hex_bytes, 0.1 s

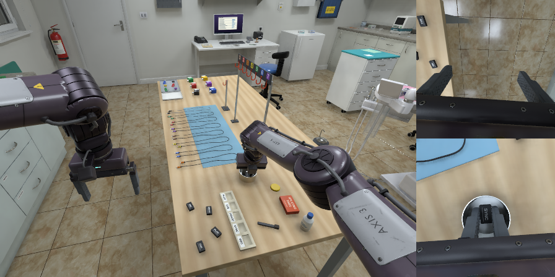R 165 618 636, 0 95 32, 100 0 0, 20. L -244 414 356, 0 100 0, -98 0 -18, 110. Camera 639, 0 57 82, 100 0 0

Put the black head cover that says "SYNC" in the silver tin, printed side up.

800800800800800800B05800800800800800800000
